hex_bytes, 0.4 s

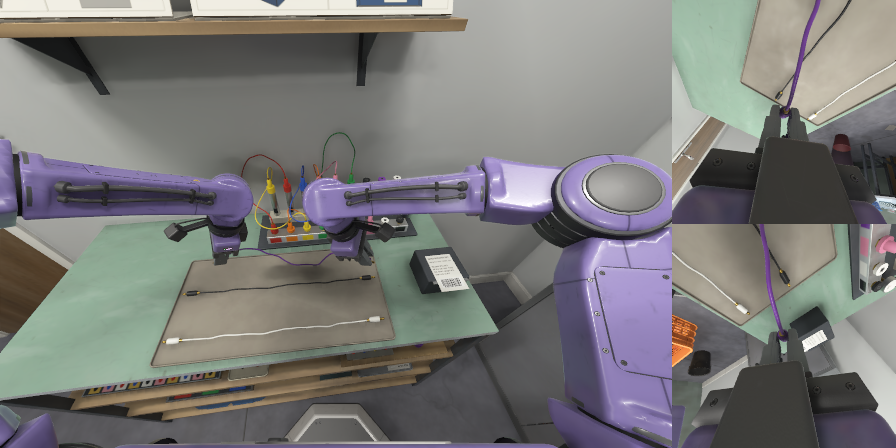R 71 435 313, 42 90 9, 24 -21 95, 13. L -286 451 326, -43 90 1, 39 19 -90, 14. Base. Head 0 46. Camera 620, 0 72 70, 100 0 0

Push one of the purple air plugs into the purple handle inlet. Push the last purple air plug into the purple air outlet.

814B5081483EA7DA65FEABE37B463F7C9A8B5DEFEA800800800800800
